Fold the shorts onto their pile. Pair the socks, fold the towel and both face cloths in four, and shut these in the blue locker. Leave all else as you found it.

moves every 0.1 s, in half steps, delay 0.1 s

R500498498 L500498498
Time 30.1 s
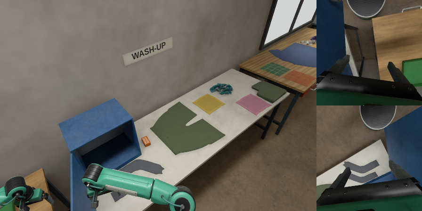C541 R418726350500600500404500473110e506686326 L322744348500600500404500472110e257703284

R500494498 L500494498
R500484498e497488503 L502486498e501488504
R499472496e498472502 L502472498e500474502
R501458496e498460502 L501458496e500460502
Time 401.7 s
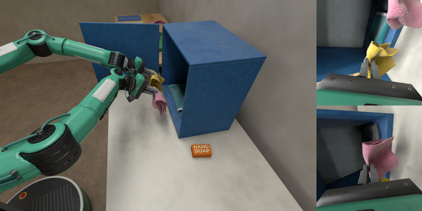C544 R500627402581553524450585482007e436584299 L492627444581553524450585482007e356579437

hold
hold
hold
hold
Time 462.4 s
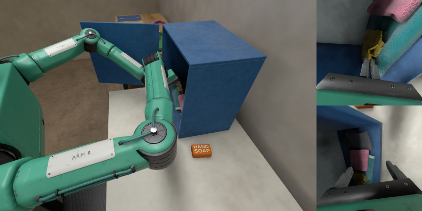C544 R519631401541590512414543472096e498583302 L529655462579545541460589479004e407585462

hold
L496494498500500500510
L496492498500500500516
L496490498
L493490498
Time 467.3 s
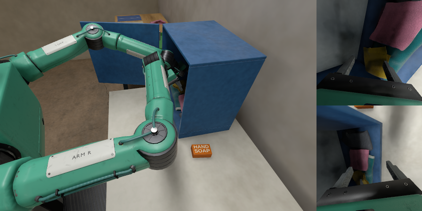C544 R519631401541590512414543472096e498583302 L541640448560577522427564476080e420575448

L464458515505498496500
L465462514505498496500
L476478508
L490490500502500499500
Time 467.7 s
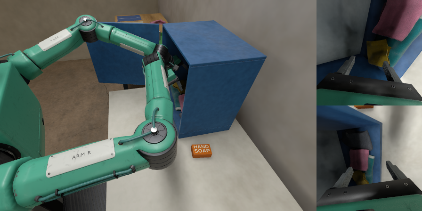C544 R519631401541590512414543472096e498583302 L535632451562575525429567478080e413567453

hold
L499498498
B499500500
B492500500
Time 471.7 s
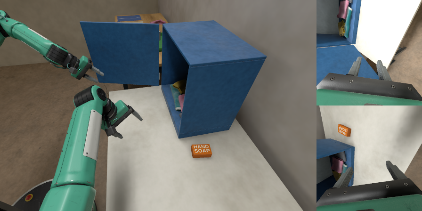C544 R474628346542588520426546451096e458583244 L418624431563574523429567480044e305563458

R496496455498492497500 L406486541495510496500e367570500
R496496455499492498500 L410480543495510496495
R497496452499490498500 L412480547495510496500
R497496452499490498500e489498453 L417480553495510496496
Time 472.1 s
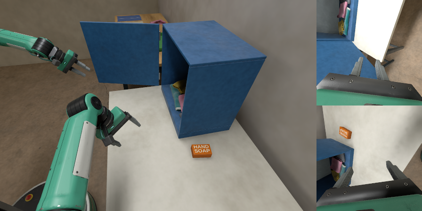C544 R473628337543588522430547446096e457583234 L399620439567573516430569482035e276578458

R497496452498490497500e488496451 L422482559495510496500
R496496455498492497500e488496454 L424482562496512495495
R496496455499492498500 L430480566496512495500
R496496455499490498500 L434478572496510495496
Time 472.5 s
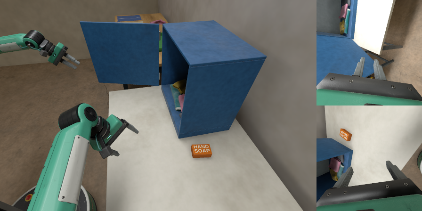C544 R473627328543587523435548441096e455583224 L382617452571570508431571485026e255595451

R497496452499490496500 L444478578496510495500
R497496452499492496500 L449478582496510495495e477530483
R497496452498492497500 L458478587498510494500e495518494
R496496455499490498500 L466478591498510494496e504504502
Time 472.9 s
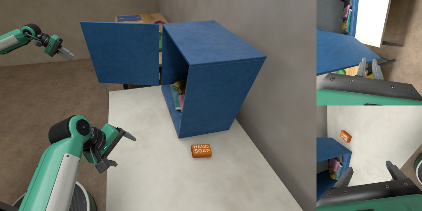C544 R472626319543586526440549436096e451583213 L371613469573568500433573488017e246604445

R496496455499490498500 L479480594496510495500e518482514
R498496454499492496500 L494478595498510494496e529472521
R498496454499492496500 L511480594498508494500
R497496452498490497500 L525482592498508494500
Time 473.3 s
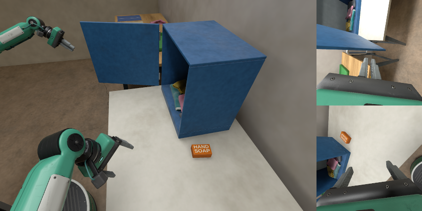C544 R472626310544586528446550432096e446584203 L367609489576565493435576491008e249603447

R497496452498490497500 L543484586498508494500
R497494452499492496500 L558486576498508494491
R495496454500492497500 L574488564500508493500
R497496457499492498500 L579492551500508493500
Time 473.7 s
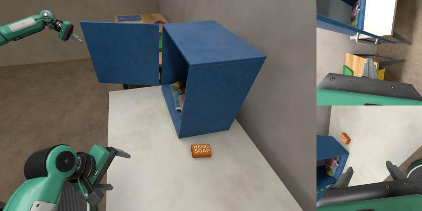C544 R471625300544585530452550428096e440586193 L377606507578561486438578494000e261589454

R498498471499494498500 L555494529
hold
L500498497
R496496498
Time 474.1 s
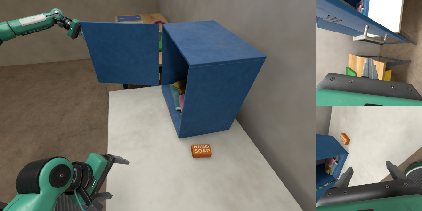C544 R471625296543585531455550426096e435587187 L386606512579559484440580495000e274580458

hold
hold
R500500497
R500500497 L499498496
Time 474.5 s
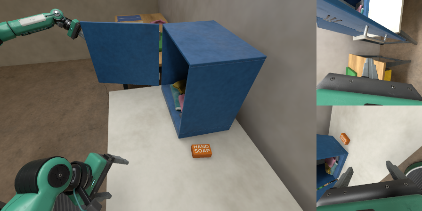C544 R471625296543585531455550426096e435587187 L386606512579559484440580495000e274580458

R500500497
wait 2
L517484489493506500500
L534472482486512501500
L543468475484514502500
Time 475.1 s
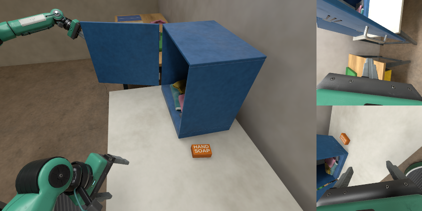C544 R471625296543585531455550426096e435587187 L387605512579559482440580494000e276579458

L541472471484512502500
L537470467486512501500
L533470465486514501500
L529474458484514502500
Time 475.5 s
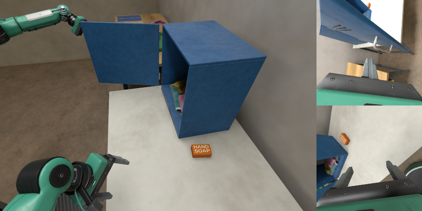C544 R471625296543585531455550426096e435587187 L396599507576557468438578491000e287575460

L527478452483512501500
L520482447483512501500
L512488443483512501500e512496499
L505492441484514499500e507496500
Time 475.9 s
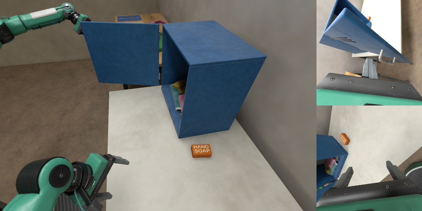C544 R471625296543585531455550426096e435587187 L401595498572553454436576488000e293573460

L500496440486512498500
L496498438
L494498436499498498500
L496496435503494498500
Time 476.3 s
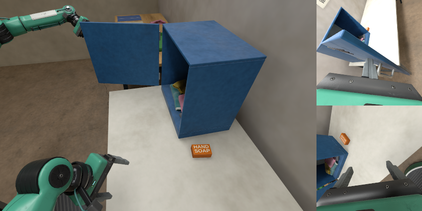C544 R471625296543585531455550426096e435587187 L402595486568548445436575485000e290574460

L496498432503492498500
L501498422503492498500
L503498412505492496500
L509498406505492496500e464506492
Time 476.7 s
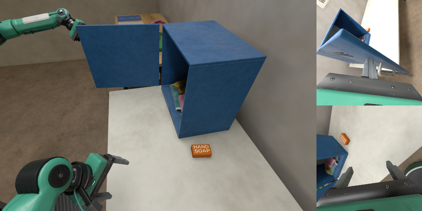C544 R471625296543585531455550426096e435587187 L402595472572548450438577484000e280577459

L513498405506490498500
L519498405506490498500
L523498407506492498500
L527498409506492498500
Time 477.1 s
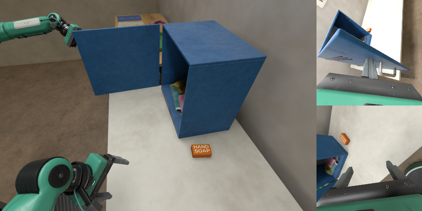C544 R471625296543585531455550426096e435587187 L406595453576548457441579483000e273579458

L531498411506490498500
L533498412506490498500
L537498414506492498500
L543498415506492498500
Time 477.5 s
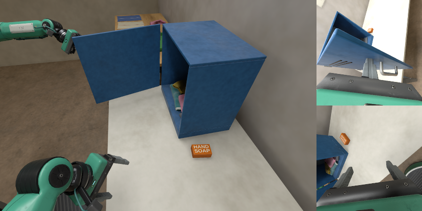C544 R471625296543585531455550426096e435587187 L412595435580549465443580482000e276576458

L547498417506490498500e561454501
L551500418506490498500e570452500
L555500423507490500500e583454497
L558498428507492500500
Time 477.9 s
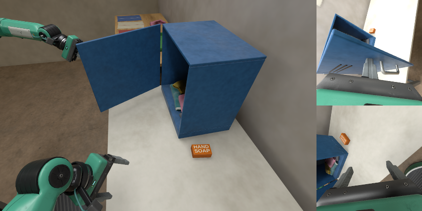C544 R471625296543585531455550426096e435587187 L422595418583549472445582482000e287566458

L561498428506492498500
L566498432506490498500
L569498435506490501500
L572498440506490501500e608468471
